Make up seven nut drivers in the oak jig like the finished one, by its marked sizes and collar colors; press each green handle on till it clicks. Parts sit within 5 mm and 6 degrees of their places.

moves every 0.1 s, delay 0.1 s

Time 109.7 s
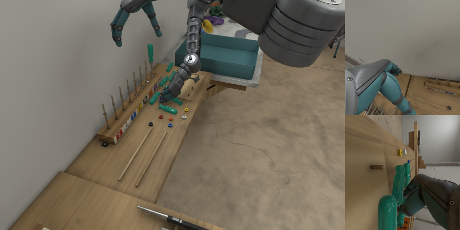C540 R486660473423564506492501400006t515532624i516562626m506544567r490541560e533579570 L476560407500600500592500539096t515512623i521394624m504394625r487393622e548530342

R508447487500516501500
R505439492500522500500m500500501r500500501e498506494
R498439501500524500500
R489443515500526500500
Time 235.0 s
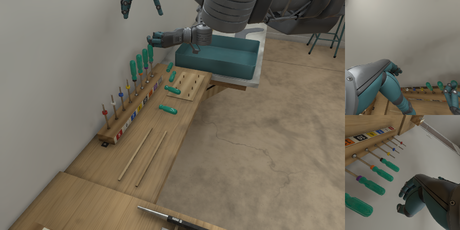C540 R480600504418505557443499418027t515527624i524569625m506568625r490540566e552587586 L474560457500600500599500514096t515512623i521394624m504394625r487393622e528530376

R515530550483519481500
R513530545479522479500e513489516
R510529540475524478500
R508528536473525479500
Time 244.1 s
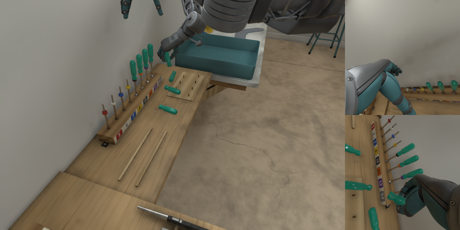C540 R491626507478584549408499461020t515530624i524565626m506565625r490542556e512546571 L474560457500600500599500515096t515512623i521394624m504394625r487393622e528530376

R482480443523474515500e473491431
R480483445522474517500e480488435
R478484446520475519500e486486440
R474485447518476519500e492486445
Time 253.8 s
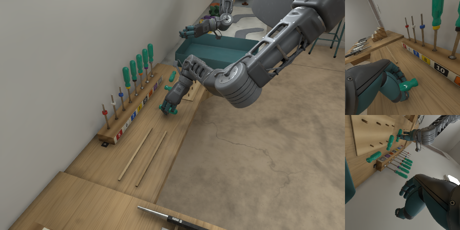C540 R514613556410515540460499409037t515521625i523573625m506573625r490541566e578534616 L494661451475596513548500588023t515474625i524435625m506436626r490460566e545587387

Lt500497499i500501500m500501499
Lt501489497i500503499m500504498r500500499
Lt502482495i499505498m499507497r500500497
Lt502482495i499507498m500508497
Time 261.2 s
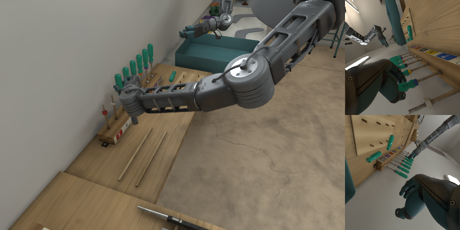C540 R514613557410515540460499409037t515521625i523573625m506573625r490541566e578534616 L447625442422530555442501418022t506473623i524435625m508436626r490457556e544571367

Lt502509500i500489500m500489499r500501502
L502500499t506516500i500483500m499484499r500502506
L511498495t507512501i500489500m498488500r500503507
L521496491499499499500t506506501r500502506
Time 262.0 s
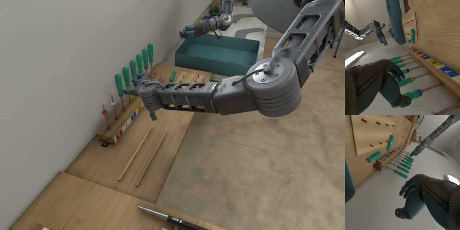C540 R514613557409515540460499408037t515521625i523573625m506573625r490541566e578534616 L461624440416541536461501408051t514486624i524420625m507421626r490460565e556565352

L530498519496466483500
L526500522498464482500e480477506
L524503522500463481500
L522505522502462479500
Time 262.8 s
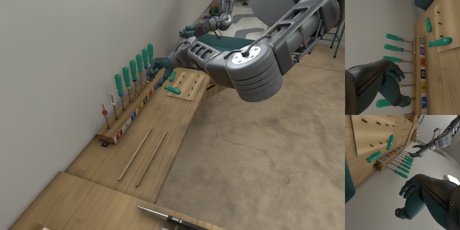C540 R514613557410515540460499409037t515521625i523573625m506573625r490541566e578534616 L481627454452582468558502419050t515486624i524420625m507421626r490460566e542565365

L513506519514462486500e492527534
L513507519515462488500e497528532
L512507518517462490500e501529531
L513508518518461492500e506530528
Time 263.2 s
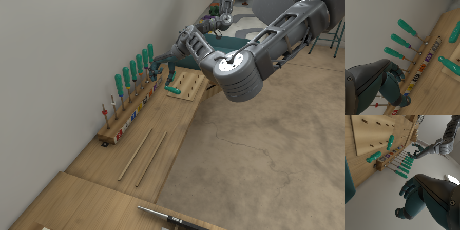C540 R514613557410515540460499409037t515521625i523573625m506573625r490541566e578534616 L488630462485594470591502459050t515486624i524420625m507421626r490460566e540576378

L514509517519462495500e510530526
L514510518520462497500e514530524
L514511518520462500500e517530524
L515513519520462503500e520530525
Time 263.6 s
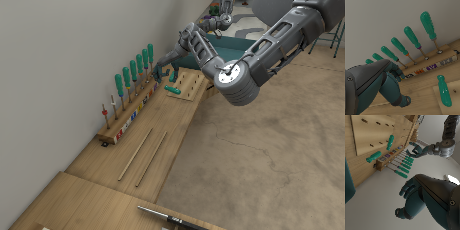C540 R514613557410515540460499409037t515521625i523573625m506573625r490541566e578534616 L494634470500600493599501512050t515486624i524420625m507421626r490460566e545588388

L516514520519462506500e523530527
L517517520519462508500e526529530
L517520521517462510500e527528533
L517524521515464512500e528525536
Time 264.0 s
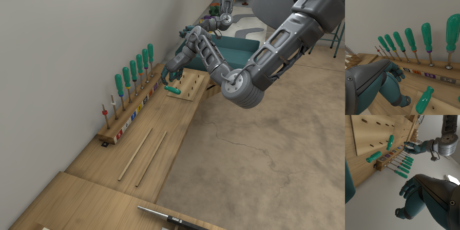C540 R514613557410515540460499409037t515521625i523573625m506573625r490541566e578534616 L500641479487598516580501560050t515486624i524420625m507421626r490460566e555599400

L515525519512469512500e525520534
L510523513508478509500
L504518506504487505500
L501510502
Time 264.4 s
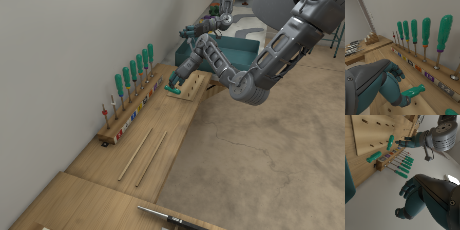C540 R514613557410515540460499409037t515521625i523573625m506573625r490541566e578534616 L504650485468593520556501583050t515486624i524420625m507421626r490460566e563605411

L500503500501499501500
hold
L500500500500500500500
hold
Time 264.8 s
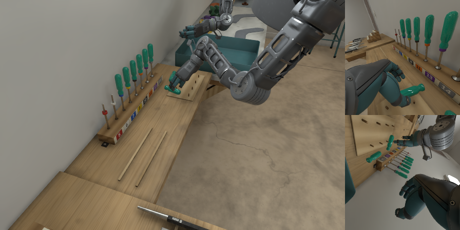C540 R514613556410515540460499409037t515521625i523573625m506573625r490541566e578534616 L504651485467592521555501584050t515486624i524420625m507421626r490460566e564606411

Lt500497500i500503500m500504499
L500506500t500495500i500505500m500506499
L501514500m500505500
L501520501t500496500i500504500m500504500
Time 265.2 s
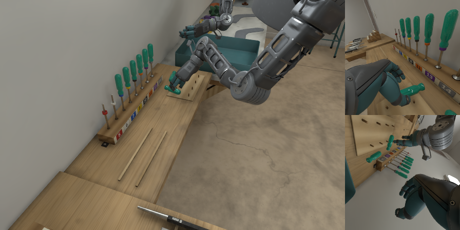C540 R514613557410515540460499409037t515521625i523573625m506573625r490541566e578534616 L504653485467592520555501584042t515482624i524424625m507426625r490460566e564606411

L501520501t500496500i500504500m500504500
L500516500t500496500i500504500m500505500
L500510500t500496500i500504500m500505500
L500505500t500496500i500504500m500505500
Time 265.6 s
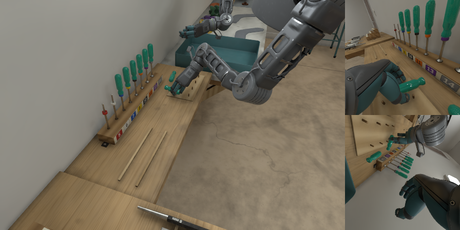C540 R514613557410515540460499409037t515521625i523573625m506573625r490541566e578534616 L504660485467592520555501584033t515478624i524429625m507431625r490460566e566607412

Lt500496500i500504500m500505500
Lt500496500i500504500m500505500
Lt500495500i500504500m500505500
Lt500495500i500504500m500505500
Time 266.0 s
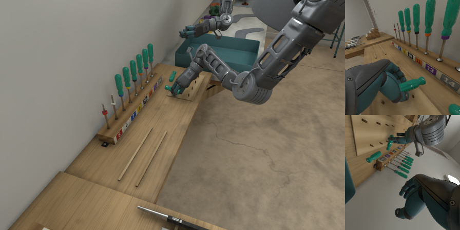C540 R514613557410515540460499409037t515521625i523573625m506573625r490541566e578534616 L504660485467592520555501584024t515474625i524434625m507436625r490460566e566607412

Lt500501500i500504500m499500500
Lt500501500i500505500
Lt500492498i500501499m499503498
Lt501484496i499503499m500506498r500500497
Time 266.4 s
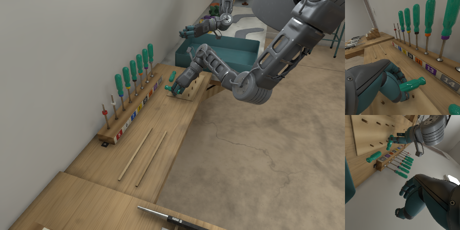C540 R514613557410515540460499409037t515521625i523573625m506573625r490541566e578534616 L504660485467592520555501584023t515475625i524437625m506437625r490460566e566607412

Lt502478494i499505498m500509497
Lt502481495i499507498r500500497
Li499508498r500500497
Lt501483495
L499496499r500500497e496498498
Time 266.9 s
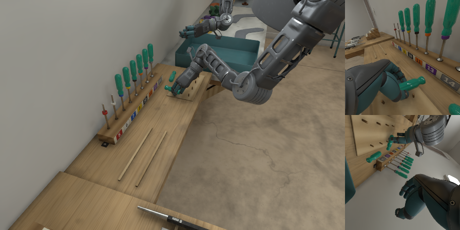C540 R514613557410515540460499409037t515521625i523573625m506573625r490541566e578534616 L504660485467592520555501584020t515471624i524436625m506437625r490460562e566607412

L499486499499502499500e493496495
L494473495498508497500t501485496i499507498r500499497e488493487
L487463489494519492500t501488497i499505498m500507498e480488474
L479460482490530489500r500499498e471480464
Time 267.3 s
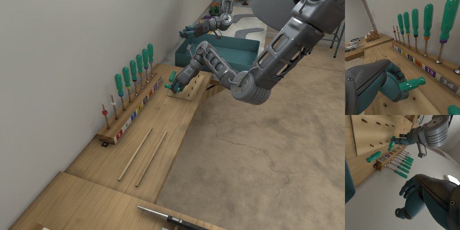C540 R514613557410515540460499409037t515521625i523573625m506573625r490541566e578534616 L503653484472594521561501580020t515472624i524436625m506437625r490459558e561604407

L476463479486536489500t501486496i499506498m500508497r500499498e467474462
L476468478485538490500t501484495i499507498e469470464
L477473479483538491500t501483495i499508498m499509496r500499499e471468468
L477475480482538493500r500499499e473467472
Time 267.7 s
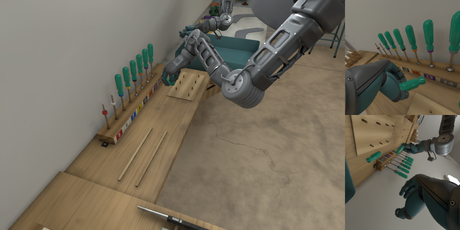C540 R514613557409515540460499408037t515521625i523573625m506573625r490541566e578534616 L495639475495599510591500542020t515472624i523436625m507437625r490458556e549593393

L478478481481539496500t500487496i499506498m499507497e476467474
L480480481481539498500t500488497i499505499e480467475
L480482480481538501500t500487496i499506498e484467475
L481482481482538503500t500485496m500508497e488467475
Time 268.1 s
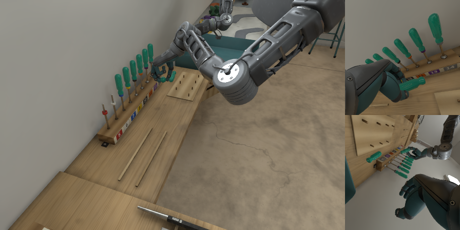C540 R514613557409515540460499408037t515521625i523573625m506573625r490541566e578534616 L487630466499599485599499490021t515472624i523436625m506437625r490457555e540580383

L482483480482539506500t501483495i499507498
L482484480483539508500t501482495i499507498m500509497
L483486479484539510500
L482486478486538512500
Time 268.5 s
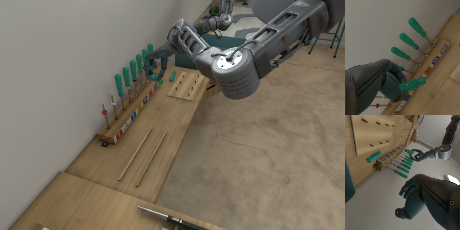C540 R514613557409515540460499408037t515521625i523573625m506573625r490541566e578534616 L478623458478592467581499441020t515472624i523436625m507437625r490457555e539568372

L482486477488538515500e510469464
L482486475490539516500
L481486474492539517500
L479487473494539517500
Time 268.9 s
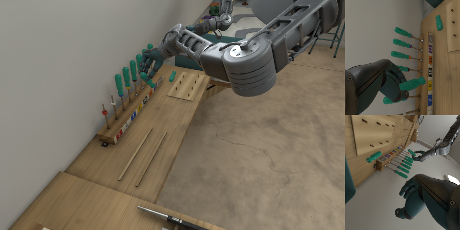C540 R514613557409515540460499408037t515521625i523573625m506573625r490541566e578534616 L470617449444579474539498408020t515472624i523436625m507437626r490457555e544555358

L478488473497539518500
L477488474500537518500
L475488474502533517500
L474487474503530515500e484450513
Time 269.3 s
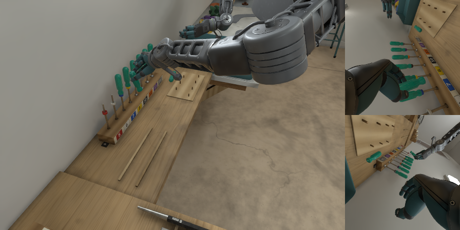C540 R514613556409515540460499408037t515521625i523573625m506573625r490541566e578534616 L460612440421561507489498401020t515472624i523436625m507437626r490457555e545536353

L472488473505530514500t500485496e484477516
L471491473506532513500t500488497i500505499m499507497e484507516
Re499500500 L471494478505526510500e485522517
L475498486503516506500
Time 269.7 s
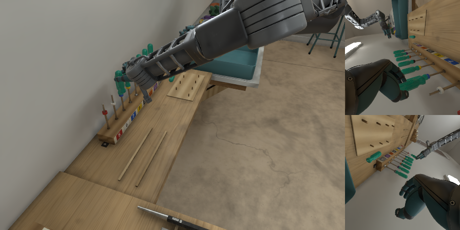C540 R514613556410515540460499409037t515521625i523573625m506573625r490541566e578534616 L448606430421543544450498413020t515472624i524436625m506437626r490457555e539534359

L483501493502507502500
hold
hold
hold
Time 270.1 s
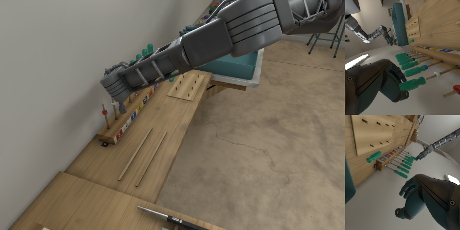C540 R514613557410515540460499409037t515521625i523573625m506573625r490541566e578534616 L443606428425539553442498419021t515472624i524436625m506437625r490457555e536538363

hold
L499501500
L499504500
L500506500
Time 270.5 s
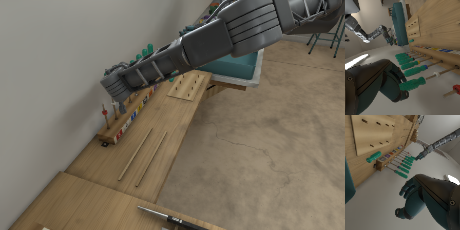C540 R514613557410515540460499409037t515521625i523573625m506573625r490541566e578534616 L442606428425539553442498419021t515472624i524436625m506437625r490457555e536538363

L500506500
L500506500
L500505500
L500504500
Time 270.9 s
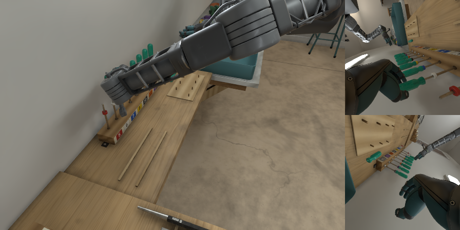C540 R514613557410515540460499409037t515521625i523573625m506573625r490541566e578534616 L442609428425539553442498419021t515472624i524436625m506437625r490457555e535540364

hold
hold
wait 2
L500503500t500485496i499507498m500508497r500500501
L500508500t501476492i498512496m500513495
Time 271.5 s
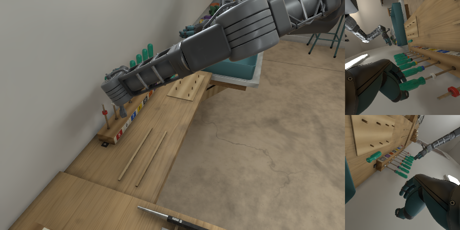C540 R514613557410515540460499409037t515521625i523573625m506573625r490541566e578534616 L442609428425539553442498419020t515472624i524436625m506437625r490457555e535540364

L500513500t502471489i498514495m500515493
L500515500t502470488i498514495m499516493
L500516500
L501516499500500499500
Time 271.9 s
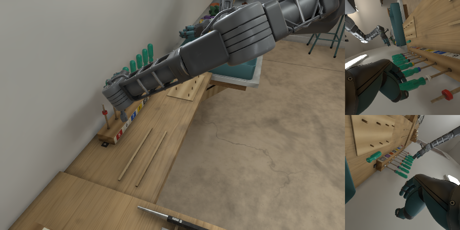C540 R514613557410515540460499409037t515521625i523573625m506573625r490541566e578534616 L442615427425539553442498419019t515471624i524437625m506437625r490457556e535544366

L503516499
L504517498498500498500t504469488i498515495m500517493
L505519498t506465485i498517494m500519491
L506519498t509461482i498518493m499520490r500500499
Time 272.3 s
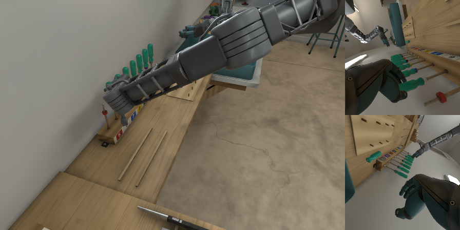C540 R514613556409515540460499409037t515521625i523573625m506573625r490541566e577534616 L442618427425540553442498419018t509471624i523438625m507437626r490457556e534546367

L506519498t510459481i497518493m498521490
L506519498497500498500
L505518498
hold
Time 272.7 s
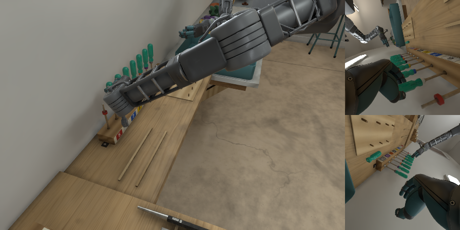C540 R514613556409515540460499409037t515521625i523573625m506573625r490541566e577534616 L442619427425540553442499419018t506471623i522438624m507437626r490457555e534547367

hold
hold
L503508498500500500500t507478493i500509497m499511495
L502501498501500501500t501500500i500501500m500501500
L501500498501500501500t500502500i500498500m500498500
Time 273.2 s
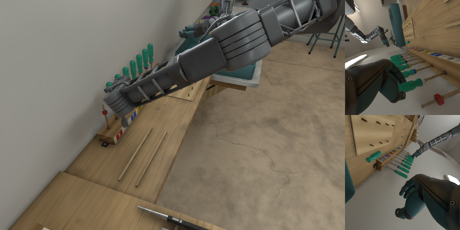C540 R514613557410515540460499409037t515521625i523573625m506573625r490541566e578534616 L443618427425539554442500419020t506472624i522438624m507437626r490457555e535548366

Lt500504500i499496500m500496500
Lt502509499i500488500m500489499r500501503
L502499500t506516500i501479500m500484499r500502506
L509493497t507511501i502486501m499488500r500502508
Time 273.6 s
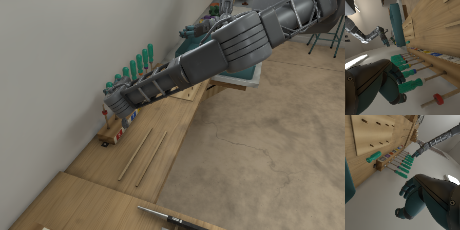C540 R514613557410515540460499409037t515521625i523573625m506573625r490541566e578534616 L443618427425539554442500419040t508481623i522426625m507426625r490458558e535548366

L518485494500499499500t506505501i502495501r500502506
L527481500498492494500r500501505e521468469
L533481509495484487500t502499500e523460469
Re497500501 L535483520495478481500e519459477
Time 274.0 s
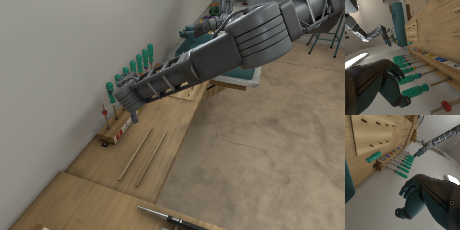C540 R514613556409515540460499408037t515521625i523573625m506573625r490541566e578534616 L452612427423546544451501413051t514486624i524421626m506420626r490460565e542537356

L534487527496473476500
L532493534498470472500
L529496537500468470500
L525499537503467470500
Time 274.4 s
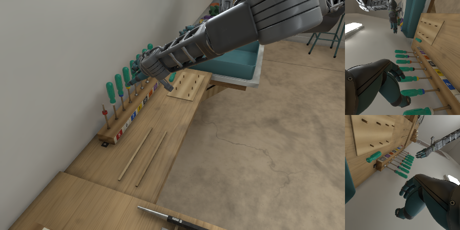C540 R514613557409515540460499409037t515521625i523573625m506573625r490541566e577534616 L465610438434574514491510401051t515486624i524421626m506420626r490460566e544525354

L522501537507467471500
L520503537510467472500
L519505538513468474500
L519507539516468476500e493542508
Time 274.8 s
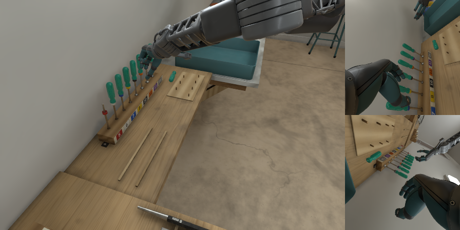C540 R514613557410515540460499409037t515521625i523573625m506573625r490541566e577534616 L475611452465594501540516410051t515486624i524421626m506420626r490460566e539531358

L519509540519468478500
L519511541521468480500
L520513545522469483500
L522518548522471486500e504564523
